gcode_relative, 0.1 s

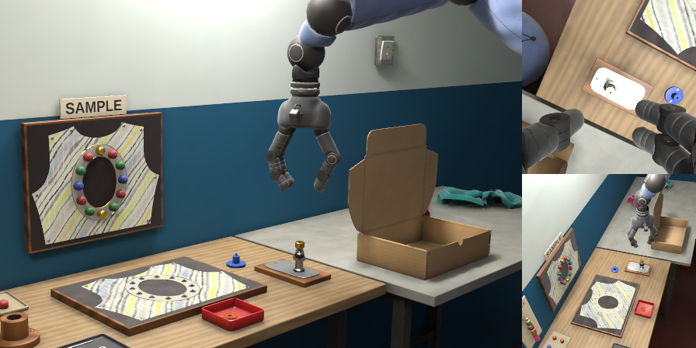R 726 37 213, 0 0 -100, 99 15 0, 50, tips 0 -37 177, 15 36 178, -15 36 178. Camera 10 1419 526, 50 -84 -19, -86 -51 2

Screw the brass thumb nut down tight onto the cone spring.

M2
